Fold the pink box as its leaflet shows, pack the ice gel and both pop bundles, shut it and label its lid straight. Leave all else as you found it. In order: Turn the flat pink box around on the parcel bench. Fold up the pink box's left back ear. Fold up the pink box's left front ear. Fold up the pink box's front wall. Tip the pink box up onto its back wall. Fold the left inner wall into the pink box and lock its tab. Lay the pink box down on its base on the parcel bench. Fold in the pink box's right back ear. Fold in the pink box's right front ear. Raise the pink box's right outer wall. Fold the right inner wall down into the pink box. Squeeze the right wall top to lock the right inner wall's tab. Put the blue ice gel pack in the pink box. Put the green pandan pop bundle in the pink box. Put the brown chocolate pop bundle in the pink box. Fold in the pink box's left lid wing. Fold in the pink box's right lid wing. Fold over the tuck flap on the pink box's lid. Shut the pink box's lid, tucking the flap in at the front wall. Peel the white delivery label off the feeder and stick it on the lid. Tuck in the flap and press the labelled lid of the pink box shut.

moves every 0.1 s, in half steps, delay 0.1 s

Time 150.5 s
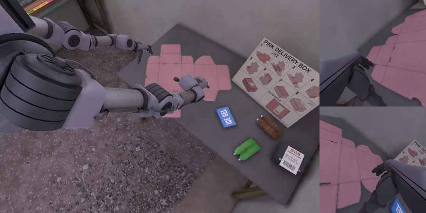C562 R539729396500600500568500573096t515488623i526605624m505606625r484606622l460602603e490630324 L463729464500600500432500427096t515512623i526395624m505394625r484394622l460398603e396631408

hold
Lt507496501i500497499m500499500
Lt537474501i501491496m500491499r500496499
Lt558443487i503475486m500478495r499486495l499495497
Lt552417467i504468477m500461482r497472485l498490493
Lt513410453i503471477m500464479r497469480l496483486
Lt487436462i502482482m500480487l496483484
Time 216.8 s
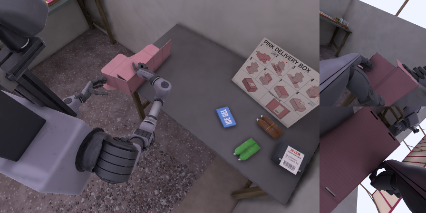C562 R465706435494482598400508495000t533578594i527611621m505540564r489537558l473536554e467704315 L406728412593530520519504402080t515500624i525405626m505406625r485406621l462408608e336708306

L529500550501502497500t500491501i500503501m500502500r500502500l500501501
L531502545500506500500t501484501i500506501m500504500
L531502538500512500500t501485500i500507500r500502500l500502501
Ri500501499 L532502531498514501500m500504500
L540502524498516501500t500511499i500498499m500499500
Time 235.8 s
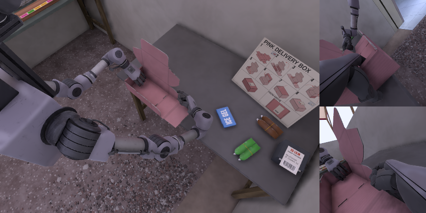C562 R510742384420551532530488595000t532578594i526610621m505540564r489537558l473536554e483698296 L449747431515597519432497573057t515489625i524418626m505417625r486417622l464416610e372697386

R451498463505506479500i500499500 Lt500496499i500502500m500501500r500505500l501504500
R448498475504502473500 Lt500491500i500505500m500503500r501506500l501506500
R448500487504500469500i500497501 Lt500494500i500503500m500502500
R451500501505500466500 Li500504501m500503500r500504500l501504500
R451500510505500466500i500496502 Lt500501500i500503501r500503500l501503500
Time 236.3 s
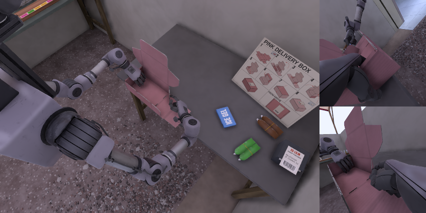C562 R497743378437569537529477593000t532578594i527612621m505540564r489537558l473536554e474702277 L449748430516597518432497573050t515484624i524419624m505419625r487423622l466422610e372697386

R453502523505502466500 Lt500502500m500501500
R456504532507504467500 Lt500502500i500502501
R465504541508508468500 Lt500502500r500501500
R473504546508512468500 Lm500499500
R482506551508514468500 Lt500501500i500501501
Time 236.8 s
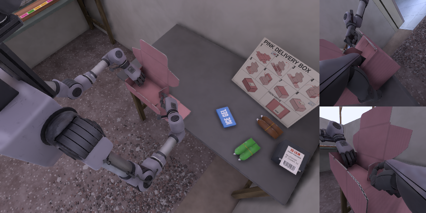C562 R488744388463582543526464590000t532578594i526608622m505540564r489537558l473536554e463706276 L449747430516597518432497573052t515487624i524420625m505420625r487425622l466424610e372697386

R491506548507516471500i500501499 Lt500501500
R503506548507518471500
R509506543506518472500i500502499
R508504528504512482500i500503499
R505500509501502493500
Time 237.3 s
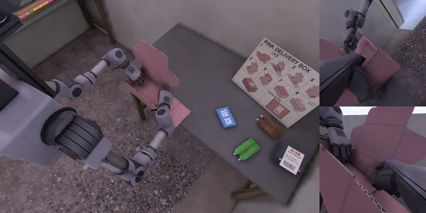C562 R489746399488585551528454584000t532578594i526607622m505540564r489537558l473536554e455710283 L449747430516597519432497573054t515488624i524419625m505420625r487425622l466424610e372697386

R500496479494486494500i500504498
R496492454490474490500i501505498
R502490436488470486500
R513490427486468487500i500502500
R525488423484468486500i500501500
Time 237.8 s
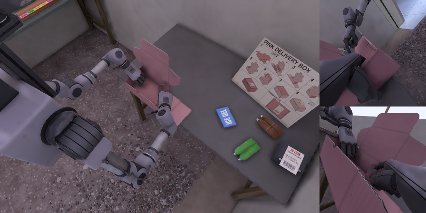C562 R490744390488590543509458590000t532578594i527611620m505540564r489537558l473536554e463706274 L449747430516597519431497573054t515488624i524419625m505420625r487425622l466424610e372698386

R532488424482472487500i500499501
R540488427481478490500
R548488429484482491500
R542492435493478488500i500499500
R529496439506472486500
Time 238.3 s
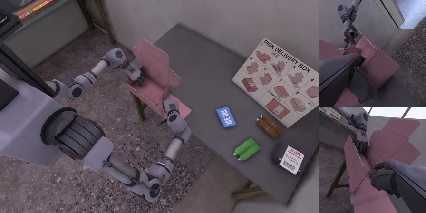C562 R500741368491596527482472594000t532578594i526611621m505540564r489537558l473536554e479694262 L449747430516597519432497573054t515488624i524420625m505420625r487425622l466424610e372698386

R519498442511470483500
R516498440510470481500
R500498441510468481500
R481500447511468483500
R462502463511468483500
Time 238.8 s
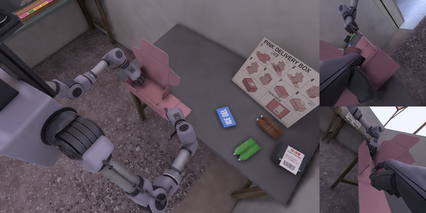C562 R502740354498594535452469582000t532578594i526610621m505540564r489537558l473536554e482685251 L449747430516597519432497573054t515488624i524420625m505420625r487425622l466424610e372698386

R451504481512468480500
R453508509512468480500
R464510530509472484500
R499504541502486495500
R531500540492504506500
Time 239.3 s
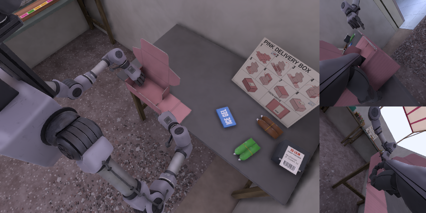C562 R493741357503590543430471565000t532578594i526610621m505540564r489537558l473536554e478690254 L449747430516597519432497573054t515488624i524419625m505420625r487425622l466424610e372698386

R537498548488514516500
R523500556487516523500
R502502560487512523500
R487500561486508521500
R472498558483500516500
